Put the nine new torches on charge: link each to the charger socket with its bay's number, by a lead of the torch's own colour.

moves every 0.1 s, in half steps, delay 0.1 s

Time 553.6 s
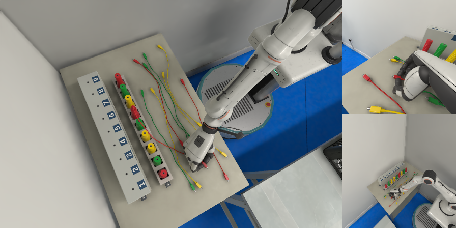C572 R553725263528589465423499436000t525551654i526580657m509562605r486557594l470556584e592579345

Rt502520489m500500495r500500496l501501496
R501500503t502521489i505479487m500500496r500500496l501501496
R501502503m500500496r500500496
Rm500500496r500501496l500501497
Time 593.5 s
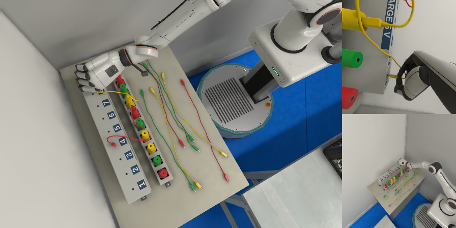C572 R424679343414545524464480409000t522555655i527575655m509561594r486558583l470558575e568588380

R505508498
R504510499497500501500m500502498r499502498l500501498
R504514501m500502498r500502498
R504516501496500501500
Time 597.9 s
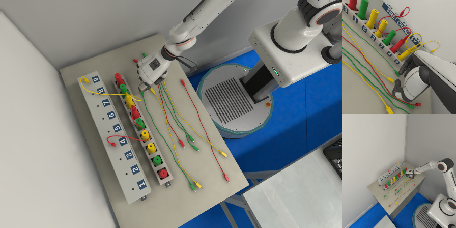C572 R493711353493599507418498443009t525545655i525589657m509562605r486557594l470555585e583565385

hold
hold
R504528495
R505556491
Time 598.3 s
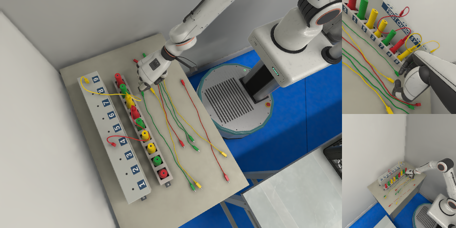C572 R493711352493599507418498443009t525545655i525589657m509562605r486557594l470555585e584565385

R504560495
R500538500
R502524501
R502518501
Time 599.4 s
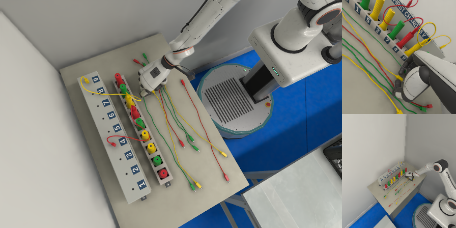C572 R493725351493599507418498443008t525545655i525588657m509562605r486557594l470555585e577573382

Rt500505500i501494500
R502502501i501495500
Ri501495500
Rt499503500i500495500
hold
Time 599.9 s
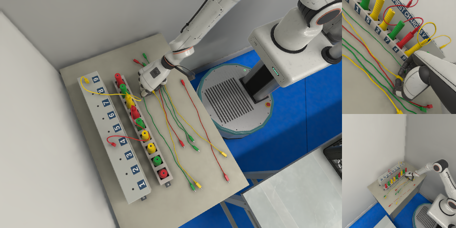C572 R493725351493599507418498443001t525550655i526583656m509562605r486557594l470555585e577574382

Rt500499500i500499501
Rt501507496i501493496m500500498r500500498l500500498
Rt503515492i503486492m500500495r500500496l500500496
Rt503522488i504480488r500500496l501500496
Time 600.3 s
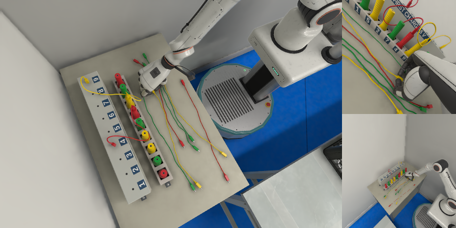C572 R493725351493599507418498443000t524551655i526580656m509562605r486557594l470555584e577574382

Rm500500495r500500496l501501496
Rt503522489i504480489m500500496r500500496l501501496
R502500501m500500496r500500496
Ri504480488m500500496r500501496l500501497
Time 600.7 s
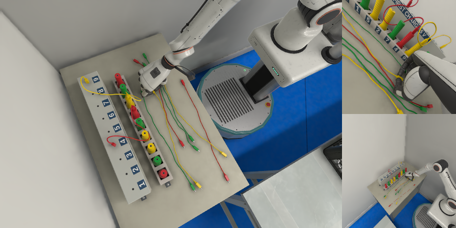C572 R493725351493599508418498443000t525552654i526579656m509562598r486557588l470556579e576574382

R502502501t503522488m500500496r499501496l500501497
Rm500500496r499501496l500501497
Rm500500496r499501496l500501497
R503498503497500501500
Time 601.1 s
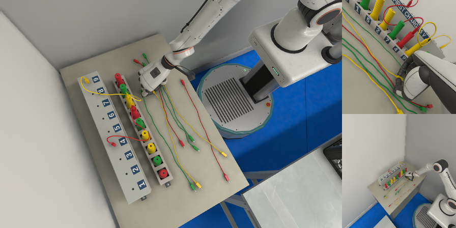C572 R493725351493599507418498443000t525552654i527579656m509562594r486558584l470558575e576574382

R504488506493504502500m500502498r500502498l500501498
R507468504486510504500
R513446500478514507500
R520432490472520507500i503479487m500501499r499502499
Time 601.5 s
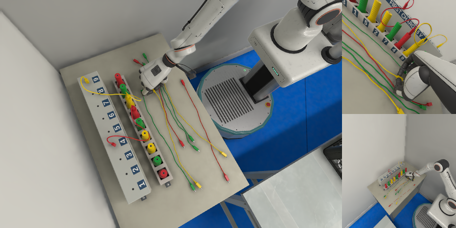C572 R494722351491600502416494446000t525552654i527579656m509563590r486559580l469559572e578571384

R524424474467528503500
R523420459464532500500
R519422450463532498500
R520424441463532498500
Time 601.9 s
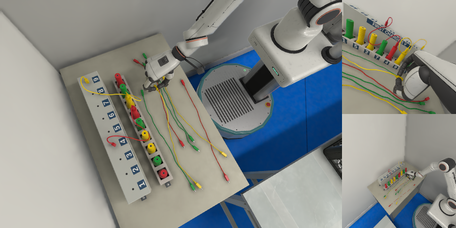C572 R498706345486597481408480467000t525552654i528579656m509564589r485561579l469559572e587562385

R519430439462532500500
R518436436462532500500
R516440434461532502500
R515446431463530504500
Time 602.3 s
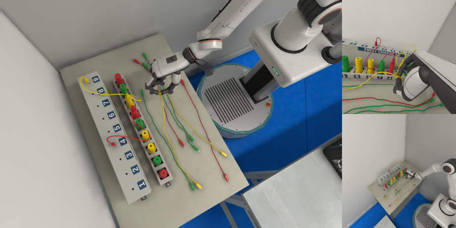C572 R501692333480590461403476494000t525552654i528579656m509564589r485561579l469559572e597555381

R511452430462530506500
R508460429462530506500
R506466426461530508500
R503474423461530510500
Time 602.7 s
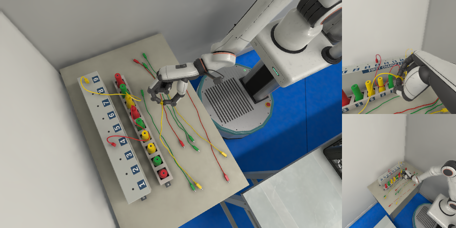C572 R503680318466576444406476524000t525552654i528579656m509564589r485561579l469559572e602554373

R499484422462530512500
R493496422464530513500
R491506421464530513500
R487518420461530514500
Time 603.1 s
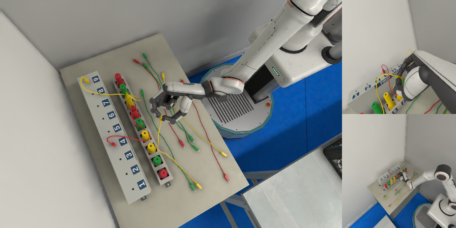C572 R502674301447555435416480551000t525552654i528579656m509564589r485561579l469559572e602561359

R484528423461528516500
R480542434463524515500
R479552450466518512500
R481552468471512509500t504522488
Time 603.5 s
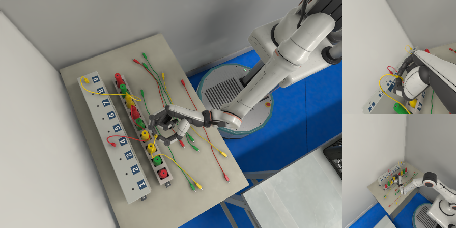C572 R496679282427528437433491574000t525552654i528579656m509564589r485561579l469559572e598579340

R486542485481504506500
R492524497489500502500
R497508503
hold
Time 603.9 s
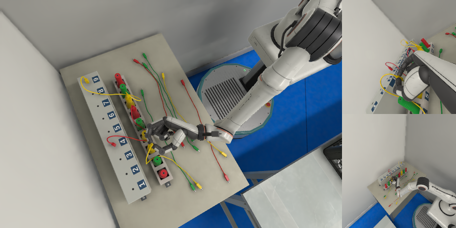C572 R493688277423514438438500578000t525552654i528579656m509564589r485561579l469559572e595594332

hold
hold
hold
R499498504
hold
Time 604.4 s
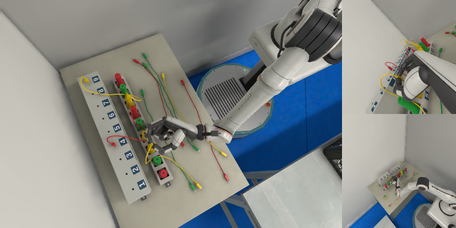C572 R493688277423514438437500578000t525552654i528579656m509564589r485561579l469559572e595594333

hold
hold
R501504504491502495500
R501510504484502492500
R501510503487500495500
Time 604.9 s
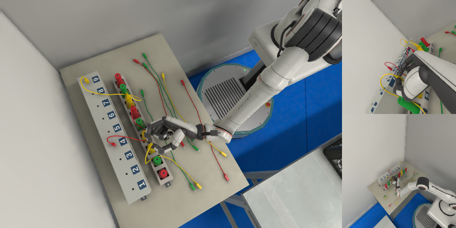C572 R493688278423514438437501578000t525552654i528579656m509564589r485561579l469559572e595594333

R501510503
R501506503
R501504503t505522489
R501502503
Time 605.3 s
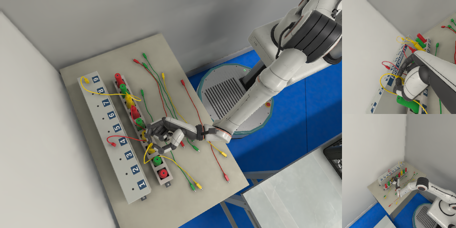C572 R493691278423512437438509578000t525552654i528579656m509564589r485561579l469559572e595595332

R502504505502500501500
R503506503504500501500
R501506503504500501500
R501508503503500503500
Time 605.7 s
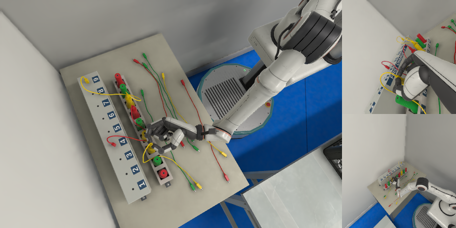C572 R493692278423512437438508578000t526552655i528579656m509564589r485561579l469559572e594596332

R501510503
R503510503503500503500
R503510503
R503512503504500501500
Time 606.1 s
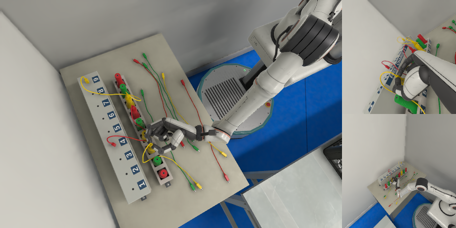C572 R493693278423512438438504578000t527553655i528579656m509564589r485561579l469559572e594598332

R501512503
R501510503
hold
hold
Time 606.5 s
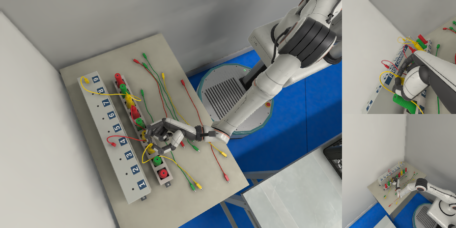C572 R493694278423512438438502578000t528553655i528579656m509564589r485561579l469559572e594599331

hold
hold
hold
hold
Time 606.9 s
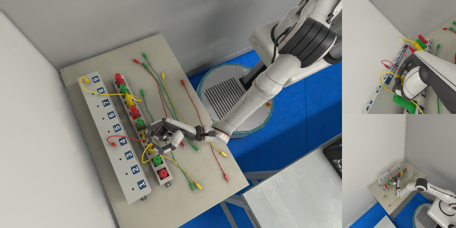C572 R493694278423512438438502578000t528553655i528579656m509564589r485561579l469559572e594599331

hold
hold
hold
Rt501520489
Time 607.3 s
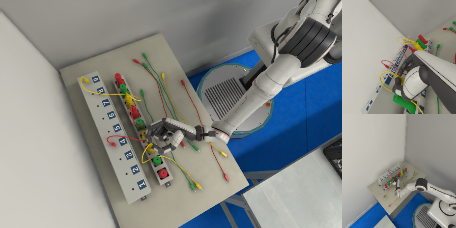C572 R493694278423512438438502578000t528553655i528579656m509564589r485561579l469559572e594599331

R501500503t501510495i501490494
R501494503t500499500i500499500
R502494505i500501500
R504494506t501498500i500502500
